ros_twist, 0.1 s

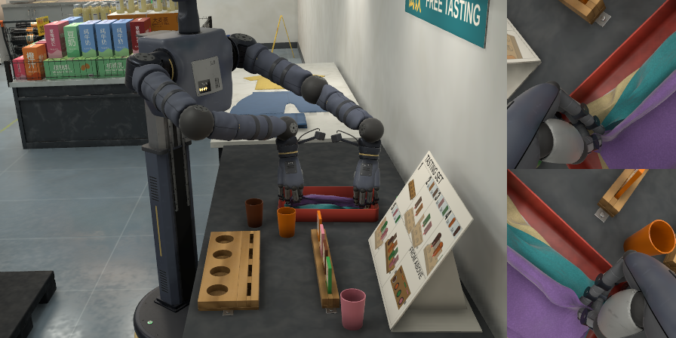R 491 -20 52, -21 31 -93, 64 -67 -37, 0, tips 16 36 124, 21 51 126, 6 47 117, -12 52 122, -28 54 109. L 649 88 45, -21 31 -93, -38 85 37, 0, tips 13 -43 124, 23 -53 126, 5 -53 114, -12 -58 122, -28 -60 109. Base. Camera 1511 -1399 785, -61 71 -35, 77 64 -4

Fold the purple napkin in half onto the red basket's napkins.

right_twist: {linear: {x: 0.009, y: 0.005, z: 0.005}, angular: {x: -0.42, y: -0.37, z: 0.08}}
right_gripper: {position: 0.004}
right_thumb: {thumb_x: -0.018, thumb_y: -0.238, thumb_z: 0.065}
right_index: {index_x: 0.010, index_y: 0.213, index_z: 0.046}
right_middle: {middle_x: -0.007, middle_y: 0.224, middle_z: 0.114}
right_ring: {ring_x: 0.000, ring_y: 0.086, ring_z: -0.010}
right_little: {little_x: -0.001, little_y: 0.110, little_z: 0.000}
left_twist: {linear: {x: 0.023, y: -0.030, z: -0.002}, angular: {x: -0.43, y: -0.19, z: 0.09}}
left_gripper: {position: 0.003}
left_thumb: {thumb_x: -0.015, thumb_y: 0.326, thumb_z: 0.071}
left_index: {index_x: 0.004, index_y: -0.215, index_z: 0.028}
left_middle: {middle_x: -0.008, middle_y: -0.180, middle_z: 0.146}
left_ring: {ring_x: 0.000, ring_y: -0.071, ring_z: 0.000}
left_little: {little_x: 0.009, little_y: -0.054, little_z: 0.000}
cmd_vel: {linear: {x: 0.000, y: 0.000}, angular: {z: 0.00}}
